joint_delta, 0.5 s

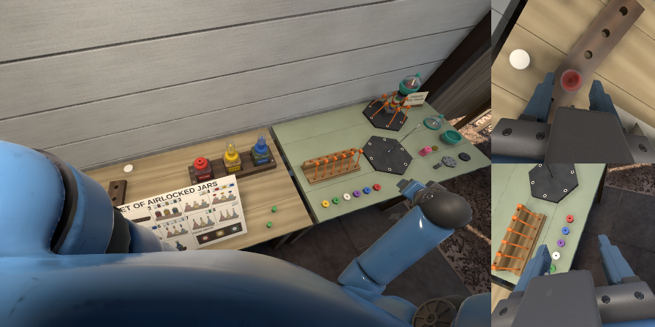R joints 30 -1 138 0 -94 1, 447 -428 317, 58 -34 -74, -52 -86 -1, 68. L joints 89 -4 110 15 -86 -34, 146 617 130, 27 33 -90, 80 -61 1, 50. Torso joints 828. Base. Camera 96 16 887, 49 12 -86, 24 -97 0

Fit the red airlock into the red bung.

R500500500500500500501 L497492461499551489500 B500500500
